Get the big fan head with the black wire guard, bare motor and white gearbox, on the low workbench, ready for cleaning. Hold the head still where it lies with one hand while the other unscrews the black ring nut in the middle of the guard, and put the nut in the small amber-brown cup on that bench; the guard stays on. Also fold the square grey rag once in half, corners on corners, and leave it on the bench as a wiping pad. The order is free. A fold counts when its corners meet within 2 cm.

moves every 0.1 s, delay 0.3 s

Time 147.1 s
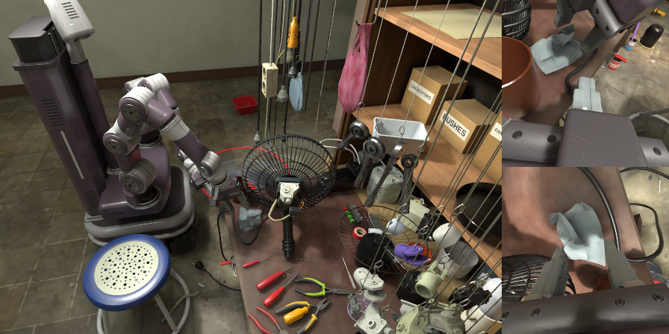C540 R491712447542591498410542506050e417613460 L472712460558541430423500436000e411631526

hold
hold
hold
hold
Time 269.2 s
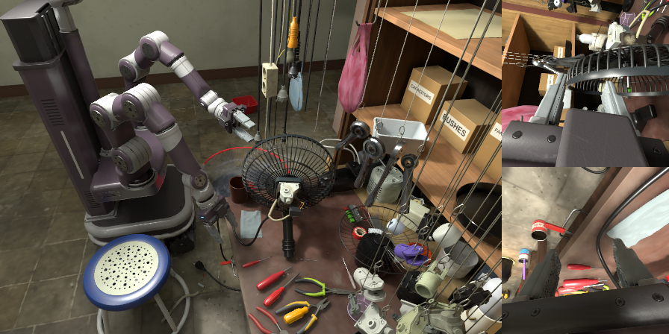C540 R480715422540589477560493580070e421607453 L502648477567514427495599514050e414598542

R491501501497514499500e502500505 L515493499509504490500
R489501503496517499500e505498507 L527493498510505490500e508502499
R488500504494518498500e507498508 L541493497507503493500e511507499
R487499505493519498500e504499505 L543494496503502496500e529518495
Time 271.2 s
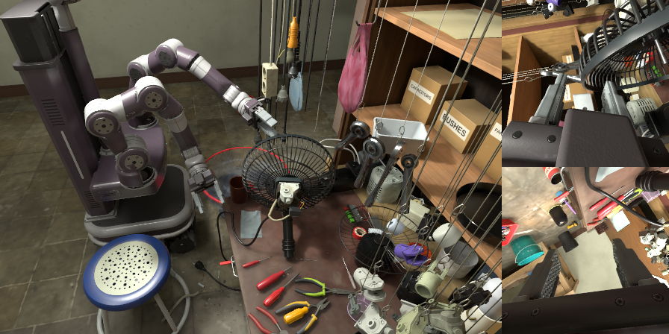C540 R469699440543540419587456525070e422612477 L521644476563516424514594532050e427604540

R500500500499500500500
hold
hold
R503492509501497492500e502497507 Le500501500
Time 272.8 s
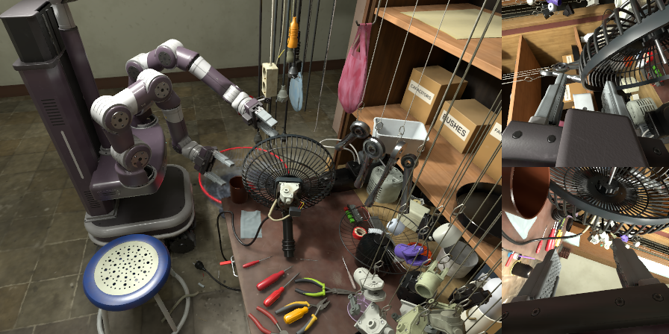C540 R481685468581515443535410526070e421611489 L521644476563516424514594532050e426605540

R526494523514493491500
R538495514512498494500
R548497504508504497500
R551499491503510500500 L500499500
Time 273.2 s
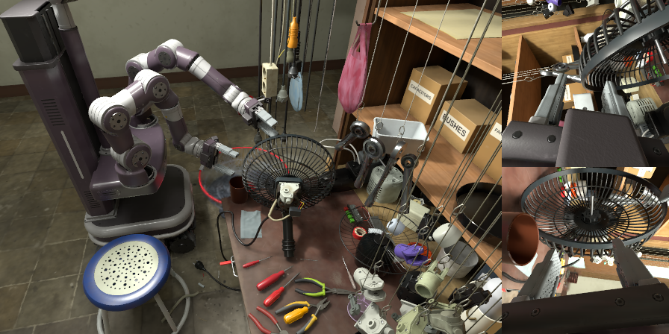C540 R489683479589511457518402511070e421612488 L521644476563516424514594532050e426605540

R550501481500514502500
R546502472498517502500
R543504467497518501500
R539505462497518500500
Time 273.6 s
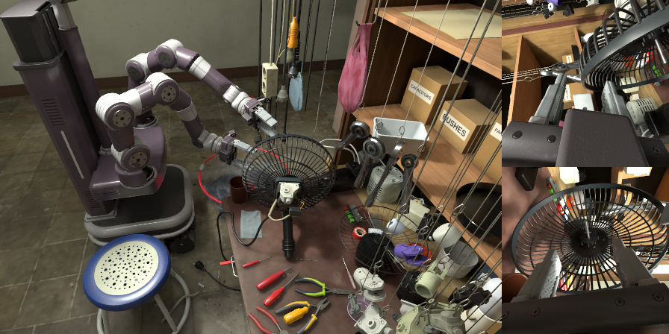C540 R509682479586513450514401500070e433616489 L521644476563516424514594532050e426605540

R533506460497517498500
R519504473498511498500
hold
hold
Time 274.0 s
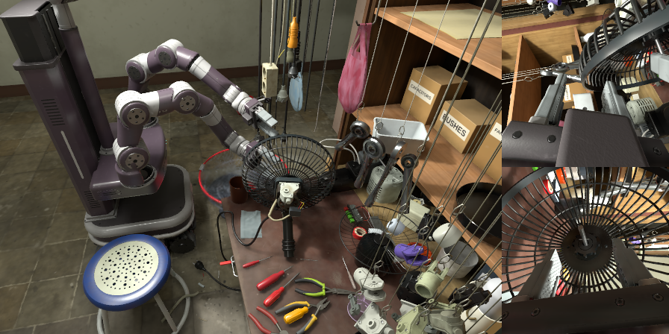C540 R527684464570511429515401499070e449626488 L521644476563516424514594532050e426605540

hold
hold
hold
hold
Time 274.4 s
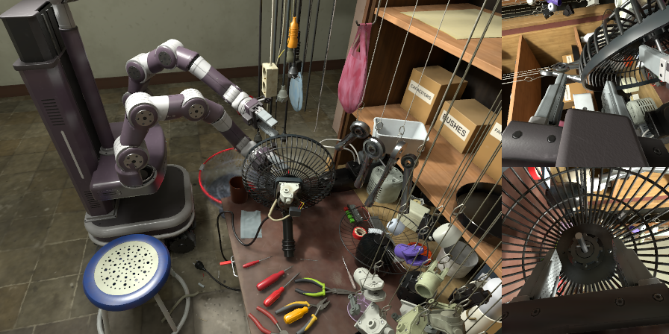C540 R530685460565509425513401500070e451628487 L521644476563516424514594532050e426605540

hold
hold
hold
R502499498500502494496 L504500495500500500495
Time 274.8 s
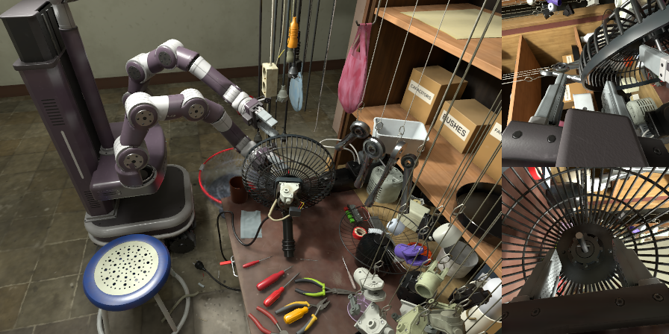C540 R530685460565509425513401500070e451628487 L521644476563516424514594532050e426605540

R504499496500503487500 L510501490
R504500495499504484500 L513502488500500500495
R503499496499504483500 L512500488
R503499497499504483500 L512500488
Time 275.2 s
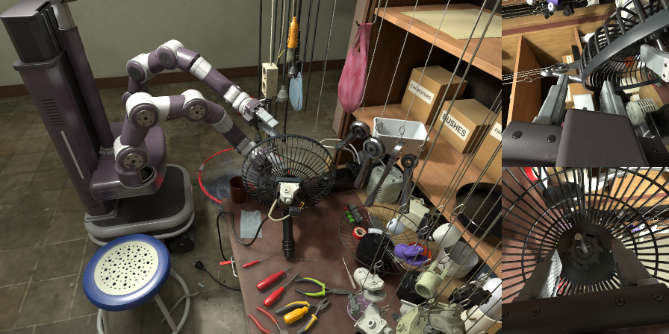C540 R531685459564504423505400499066e453631487 L524645474563516424514594532045e428606539

R503499496499504483500 L511500489
R503499495499504484500 L507500493
R503499494499503484500
R501499492499502488500
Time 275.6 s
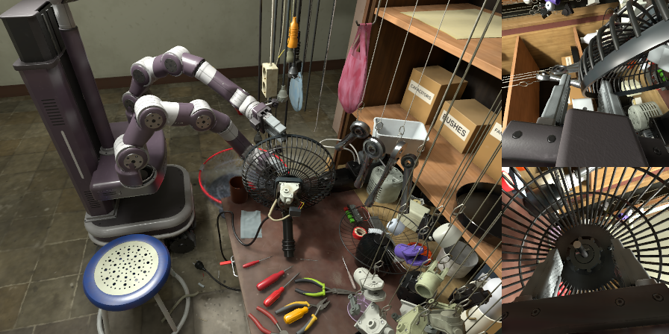C540 R533685457558488419480402501066e457641488 L529645469563516424514594532040e433610536

R500499490499501493500
R499499494499500496500
R499499498
L499499501
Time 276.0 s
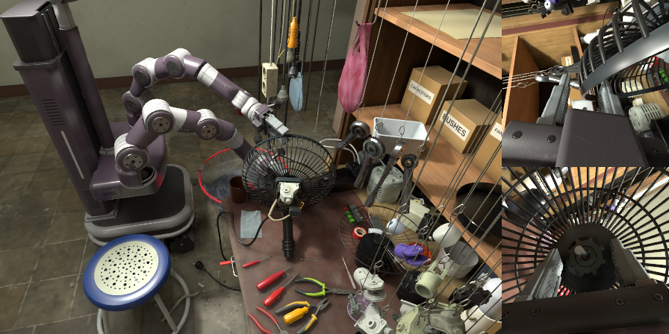C540 R534685453552477417464407503066e460648487 L530645468563516424514594532040e433611535

L499499501500500500495
hold
L499499500500500500495
hold
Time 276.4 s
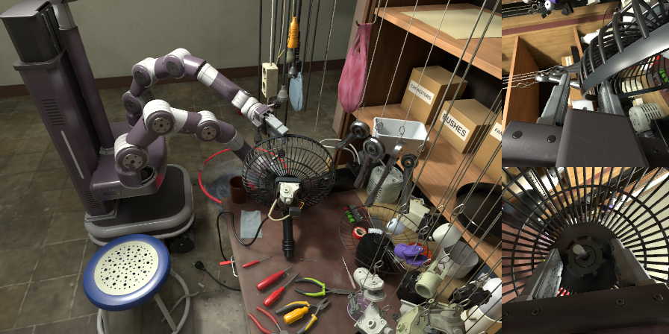C540 R534685453552476418462407503066e460648487 L530646468563516424514594532036e433611535

L499499500500500500495
hold
L499499501499500500495
hold
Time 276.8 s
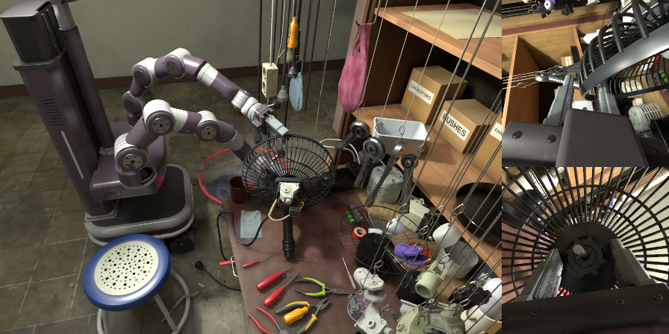C540 R534685453552476418462407503066e460648487 L530646468563516424514594532026e433611535

L499498500500500499495
hold
L499499500500500500495
hold
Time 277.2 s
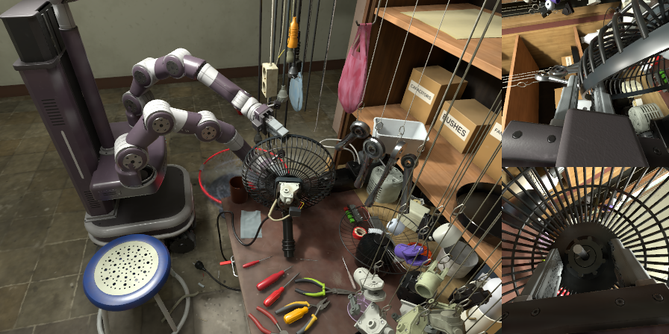C540 R534685453552476418462407503066e460648487 L530645468563516424514594531016e433611535

L499500501500500500497
hold
L499500501501500500497
L499500501501500500497
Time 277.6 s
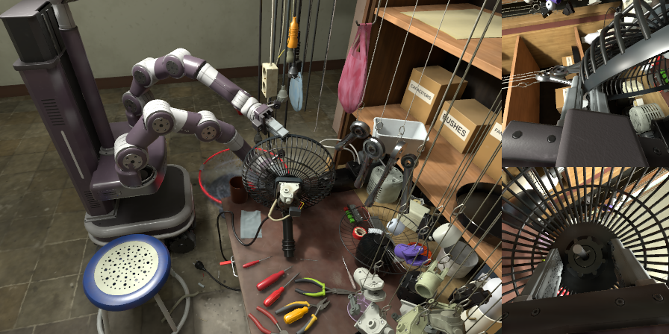C540 R534685453552476418462407503066e460648487 L530645468563515424515594531012e433611535

hold
hold
R500499500500500500469
hold
hold
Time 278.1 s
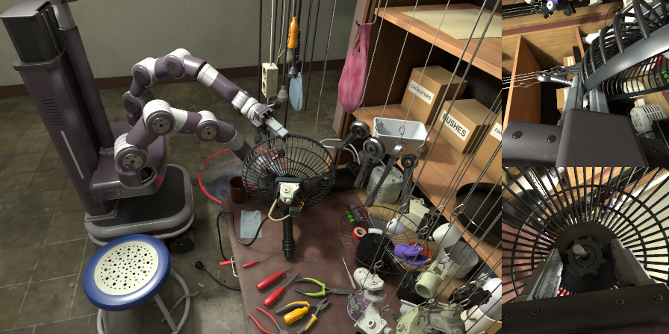C540 R534685453552476418462407503066e460648487 L530645468563515424515594531011e433611535

hold
R499498500500500504500
R500499500501500512500
R500499500501501518500 L499500501501499501497
R500499500501500520500
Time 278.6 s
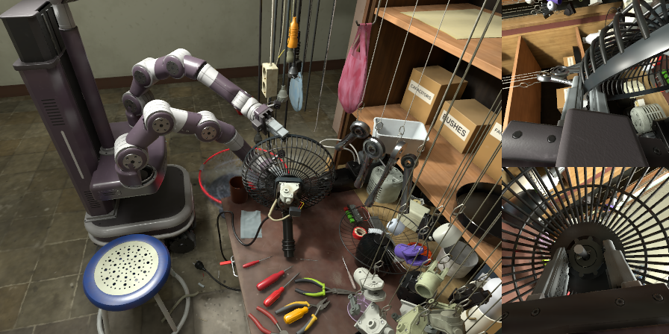C540 R534685453552478418464407503047e460647487 L530645468563514424515594530011e433611535

R499499500501500520500
R499499500501501520500
R499499501501501520500
R499499501501500519500
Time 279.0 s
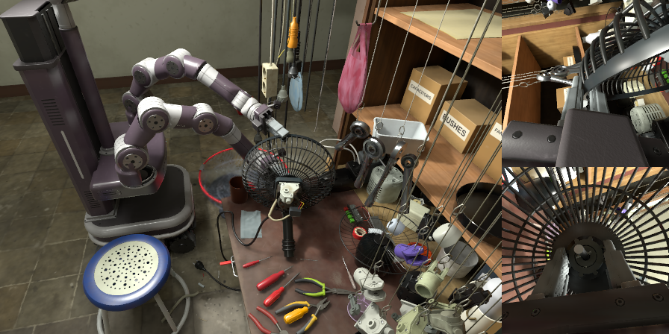C540 R534685453556495417491400501047e458638486 L530645468563514424515594530011e433611535

R499499501501500519500
R499499500501500519500
R499499500500500515514
hold
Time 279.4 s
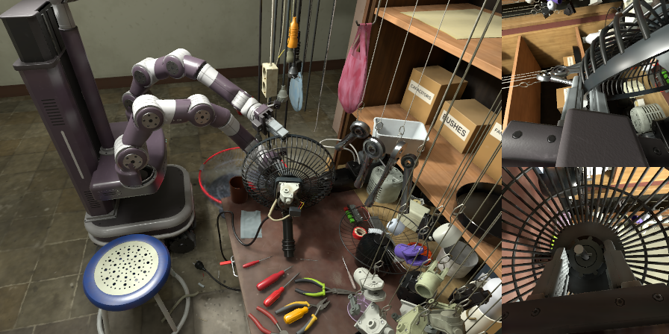C540 R534686453555513417521402498047e456630486 L530645468563514424515594530011e433611535

R500498501
R500498501500500500500
R500498500500500496500
R500498500499500488500
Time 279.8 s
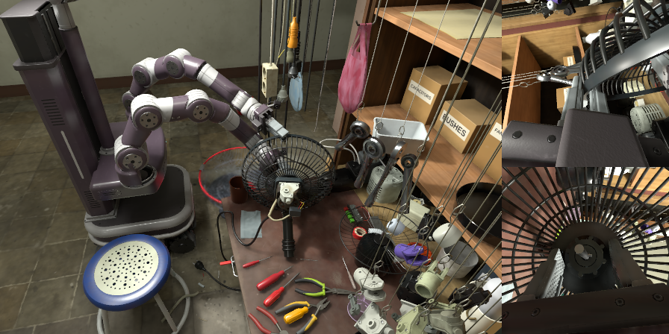C540 R534686453552520417534406498061e456627485 L530645468563514424515594530011e433611535

R500499500498500482500
R499499500498500481500
R499498501499500481500
R499498501499500480500
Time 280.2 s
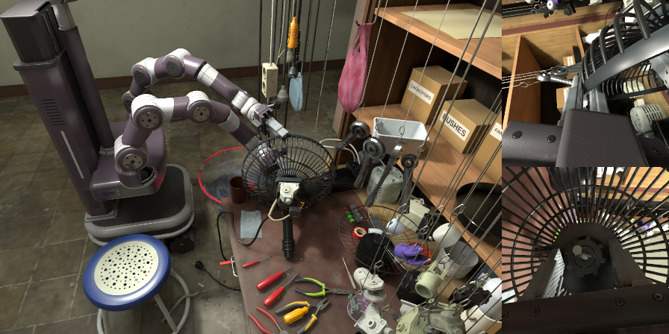C540 R534686453555512417520402499061e456630486 L530645468563515424515594530011e433611535

R500498500498500480500
R499499500498500481500
R499498500498500481500
R499498500498500481500
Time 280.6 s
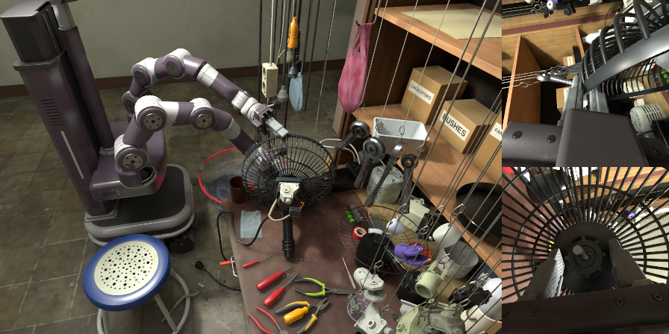C540 R534685453555495417491400501061e458638487 L530645468563515424515594530011e433611535

R499499500498500481500
R499498500498499481500
R499498501498499481500
R499499500498500481500
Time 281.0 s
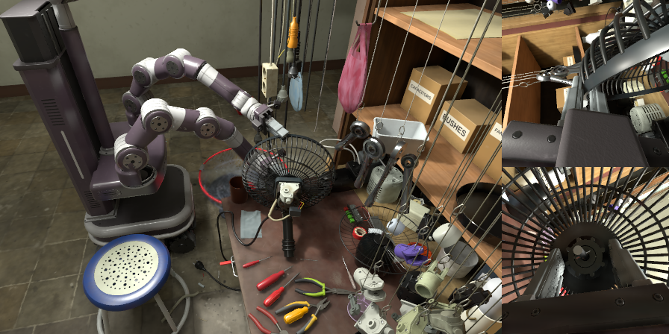C540 R534685453551478417464407503061e460647487 L530645468563515424515594530011e433611535

R499499500498500480500
R499499500498500481500
R499498501499500485500
hold
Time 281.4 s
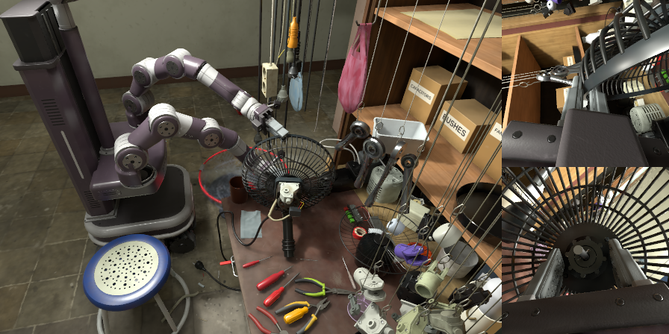C540 R534685453543462418439421505061e463658486 L530645468563515424515594530011e433611535

hold
hold
R500499500500500500474
hold
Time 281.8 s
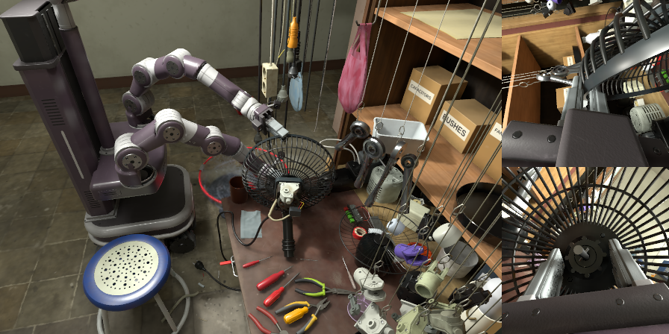C540 R533685453538456418429429505061e464663486 L530645468563515424515594530011e433611535

hold
hold
R499499500500500504500
R499499500500500512500
R500499500501500517500
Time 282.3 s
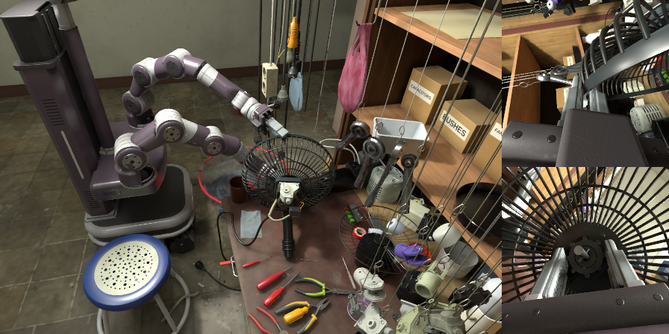C540 R534685453538456418429429505051e464663486 L530645468563515424515594530011e433611535

R500499500501500519500
R500499500501500519500
R499499500501500519500
R499499500501500518500
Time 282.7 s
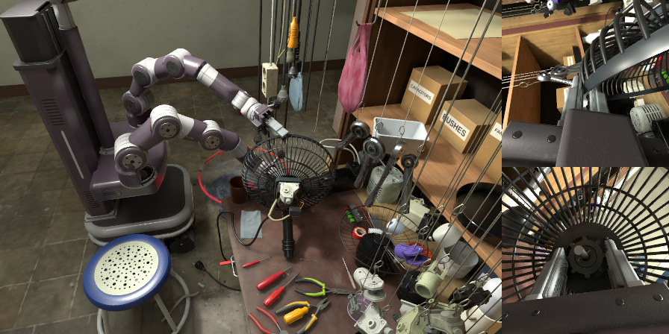C540 R534685453546467418446416504051e462655487 L530645468563514424515594530011e433611535

R499499500501501518500
R499499500501501519500
R499499500501500519500
R499499500501500519500
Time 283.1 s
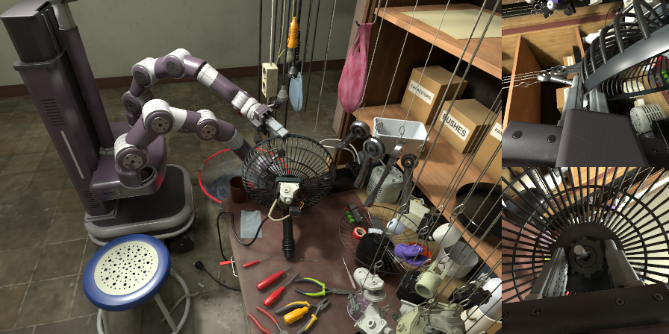C540 R534685453554482417472404502051e459645487 L530645468563514424515594530011e433611535

R499499500501501519500
R499499501501501518500
R499499501501500518500
R499499501500500519500
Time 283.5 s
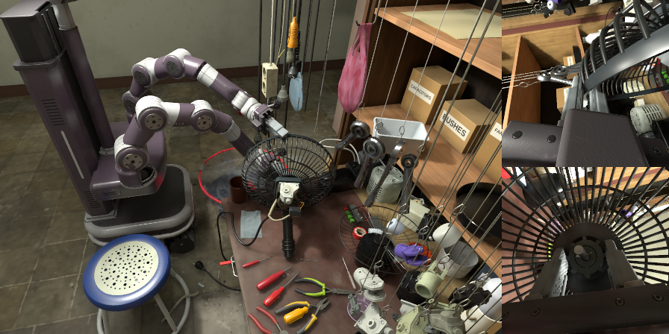C540 R534686453556500417501400500051e457635486 L530645468563514424515594530011e433611535

R499499501501500519500
R499498501500500514500
R499498501500500507500
hold
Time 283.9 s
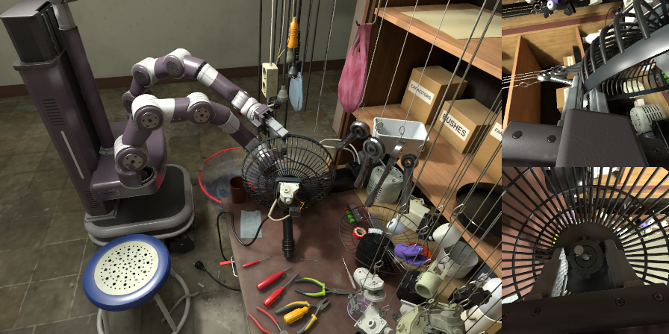C540 R534686453554518417528404498051e456628485 L530645468563514424515594530011e433611535

hold
R499498501499500499510
hold
hold
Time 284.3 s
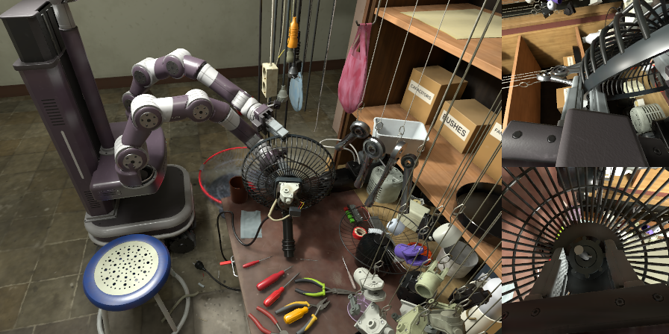C540 R534686453552522418535406497051e455627485 L530645468563514424515594530011e433611535

hold
R500498500500500498500
R500498500499500492500
R500498500499500485500
R500499500499500481500
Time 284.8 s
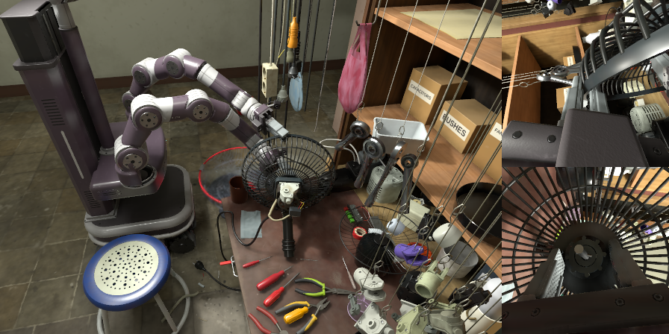C540 R534686453553521417534406498061e455627485 L530645468563515424515594530011e433611535

R499498500498500480500
R499499500498500481500
R499498500498500481500
R499499500498500481500
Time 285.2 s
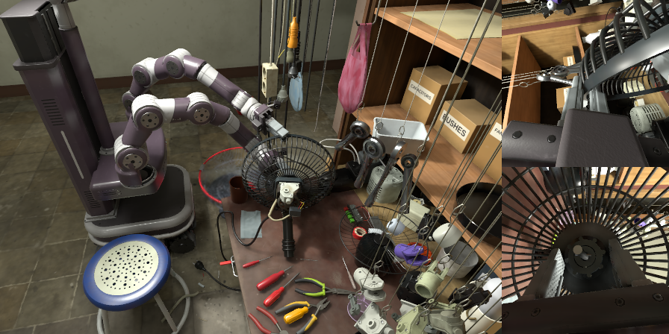C540 R534685453555508417513401499061e456633486 L530645468563515424515594530011e433611535

R500498501498500480500
R500498501498500480500
R499499500498500481500
R499499500499500481500
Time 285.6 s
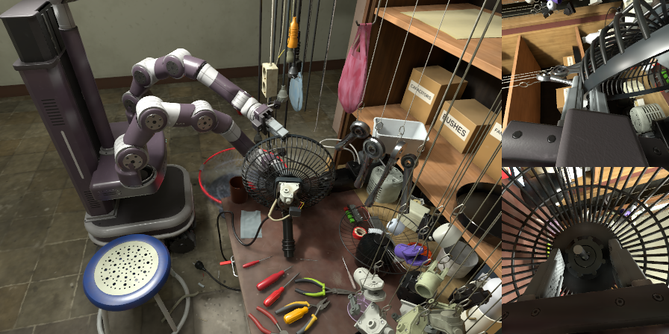C540 R534685453555490417485401502061e459642487 L530645468563515424515594530011e433611535

R499498500499500481500
R499498500498500481500
R499498500498500481500
R499499500498499481500
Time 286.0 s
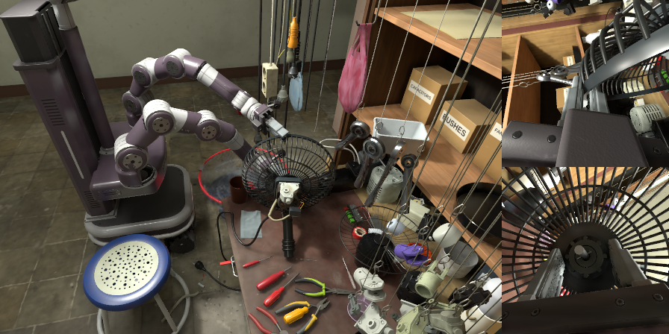C540 R534685453550474417457410503061e461651487 L530645468563515424515594530011e433611535

R499499500498499482500
R499499501499500489500
R499499501499500496500
hold
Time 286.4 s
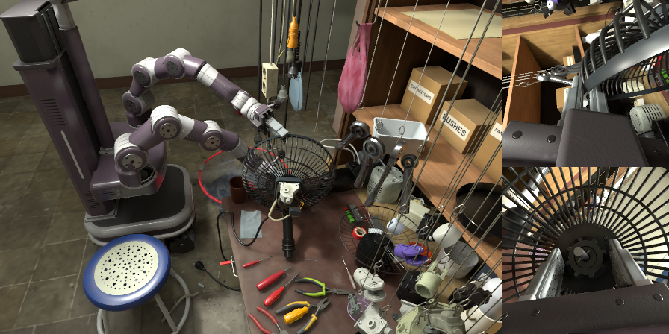C540 R534685453541459418434425505061e464662486 L530645468563515424515594530011e433611535

R499499500500500500474
hold
hold
hold
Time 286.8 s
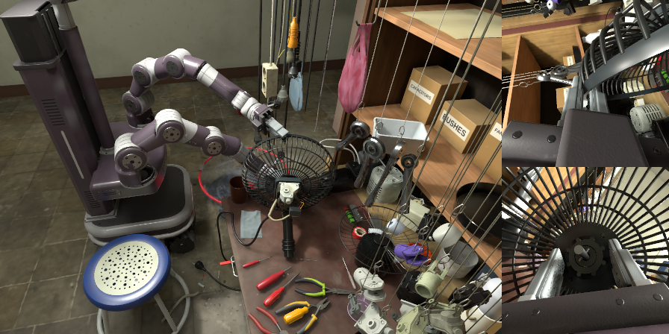C540 R533685453538456419429430506061e464664486 L530645468563515424515594530011e433611535

R500498500500500501500
R500498500500500508500
R500498500501500515500
R500498500501500519500
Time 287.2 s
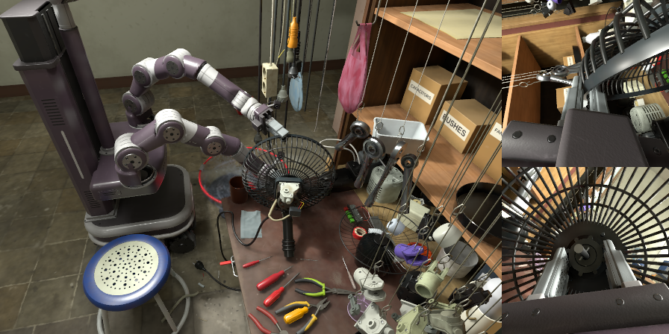C540 R533685453538456418429429505047e464663486 L530645468563515424515594530011e433611535

R501498500501500519500
R501498500501500519500
R500498500501500519500
R500498500501500519500
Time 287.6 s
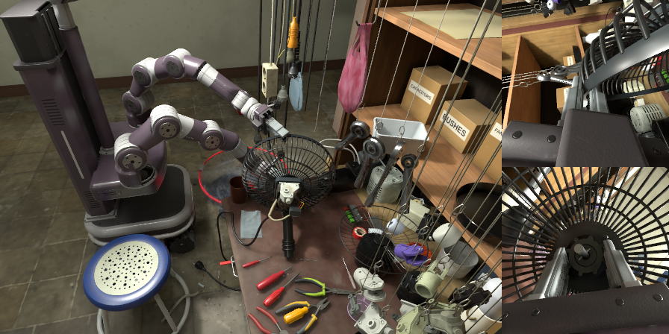C540 R533685453546467418447416504047e462653487 L530645468563514424515594530011e433611535

R500498500501500518500
R500498500501500518500
R500499500500500518500
R500499501500500519500
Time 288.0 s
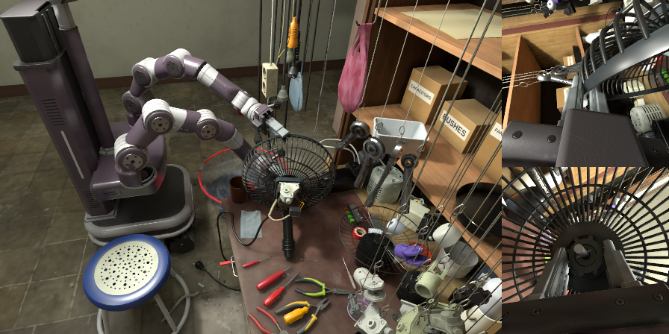C540 R534685453554483417473404502047e459643487 L530645468563514424515594530011e433611535

R500499501501500519500
R500499500501500519500
R500499500501500518500
R500499500501500518500
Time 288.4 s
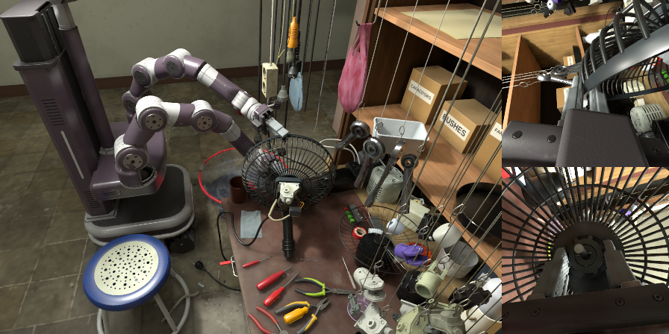C540 R534686453556500417500400500047e457635486 L530645468563514424515594530011e433611535

R500499500500500517514
R500499501500500511500
hold
R500499500
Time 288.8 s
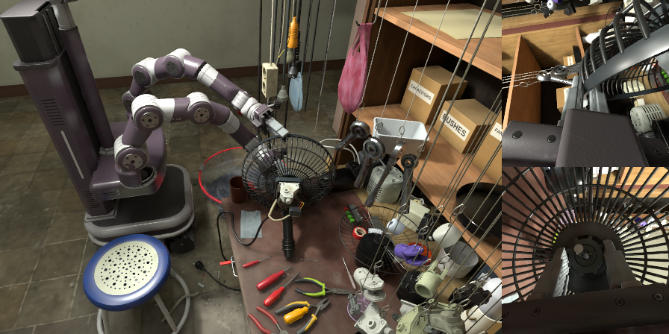C540 R533686453553517417528404498047e456628486 L530645468563514424515594530011e433611535

R500498500500500498500
R500498500499500492500
R499498500499500485500
R499499500498500481500
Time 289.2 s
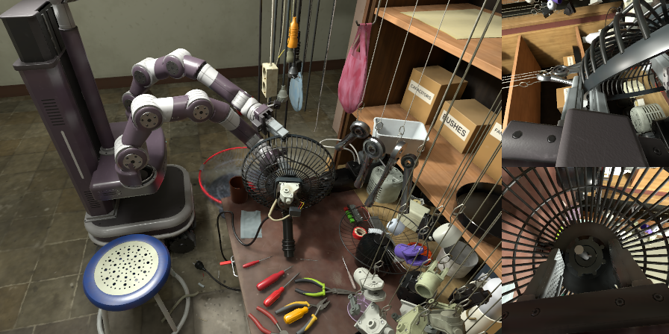C540 R534686453552521417534406498061e456628485 L530645468563514424515594530011e433611535

R500498500498500481500
R500499500498500481500
R499498501498499480500
R499499501498499481500
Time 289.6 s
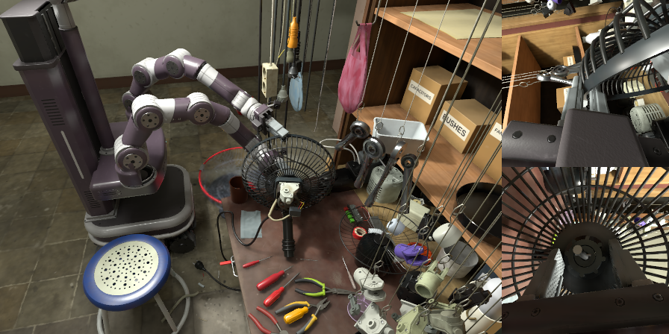C540 R534685453555508417513401499061e457633486 L530645468563514424515594530011e433611535

R499498500498500481500
R499498500498500481500
R499499500499500481500
R499499500499500481500
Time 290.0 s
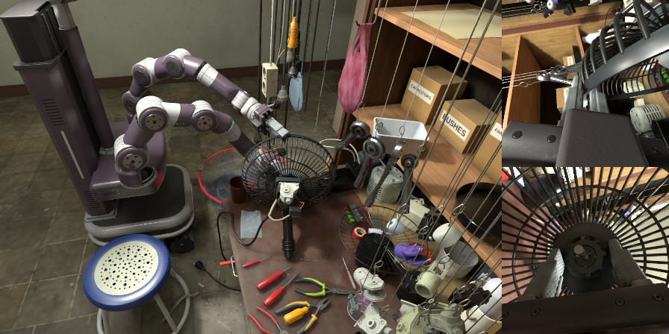C540 R534685453555490417485401502061e459641487 L530645468563515424515594530011e433611535

R499498500498500481500
R499498500498500481500
R499499500498500480500
R499499500498500481500
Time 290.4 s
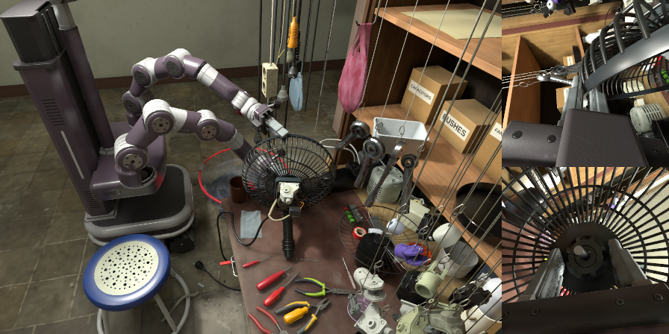C540 R534685453550474417458409503061e461651487 L530645468563515424515594530011e433611535

R499499501498499482500
R499498501499499489500
hold
hold
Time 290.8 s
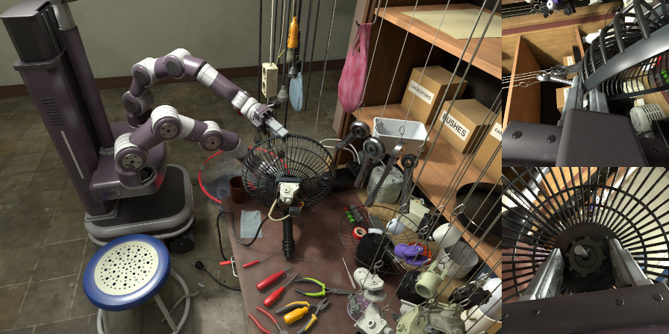C540 R533685453540459418434425505061e464662486 L530645468563515424515594530011e433611535

R500499500500500500474
hold
hold
hold
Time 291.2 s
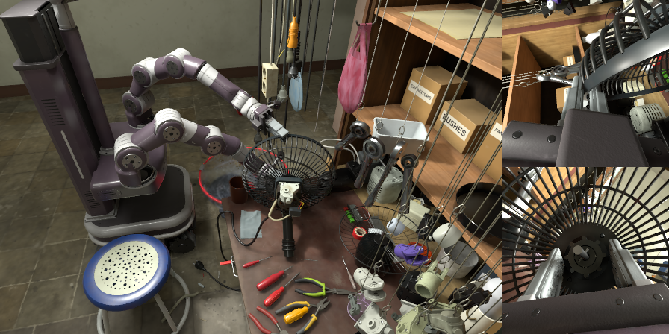C540 R533685453538456419429429505061e464663486 L530645468563515424515594530011e433611535

R499499500500500501500
R500499500500500508500
R500499500501500515500
R500499500501500518500
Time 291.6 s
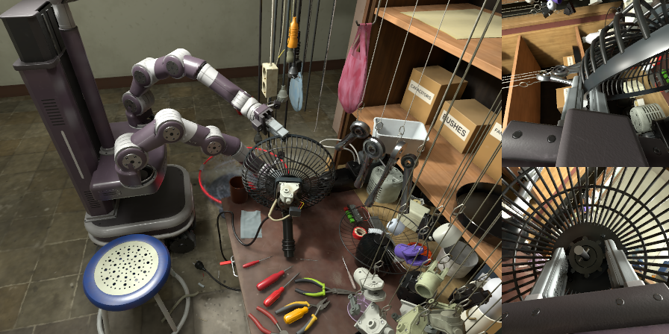C540 R534685453538456418430429505051e464663486 L530645468563515424515594530011e433611535

R500499500501500519500
R500499500501501519500
R500499500501501519500
R500499500501500519500
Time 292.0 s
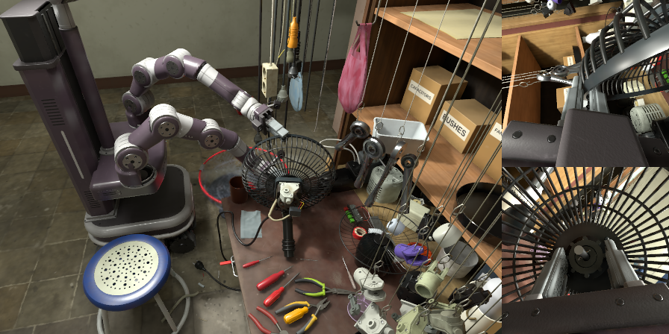C540 R534685453548469418449414503051e462653487 L530645468563514424515594530011e433611535

R499499500501500519500
R499499500501500518500
R499499500500500518500
R499499500501500519500
